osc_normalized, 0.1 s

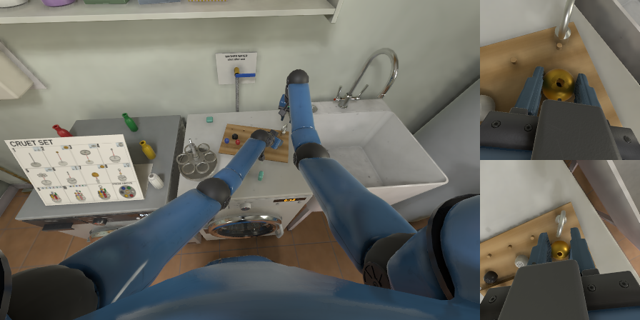R 736 -288 124, 15 -8 -99, -47 -88 0, 30. L 683 -241 27, 51 -51 -69, -71 -71 0, 46. Base. Camera 101 -6 729, 56 -5 -83, -8 -100 0

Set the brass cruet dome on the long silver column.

[0.000, 0.000, 0.000, 0.000, 0.000, 0.000, 0.36, 0.001, 0.006, 0.037, 0.000, 0.000, 0.000, 0.24, 0.000, 0.000, 0.000]
